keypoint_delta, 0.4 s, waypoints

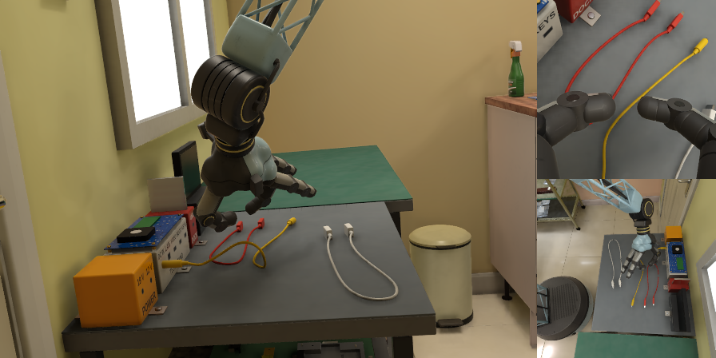R -72 252 960, -6 79 61, 86 -26 43, 20, tips 0 -23 158, 30 125 157, 0 20 160, -30 124 157. Camera 1126, -2 20 98, 100 10 0

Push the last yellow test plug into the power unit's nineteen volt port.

R518500571537506502555512470t500500500i500499500m500501500r500500500
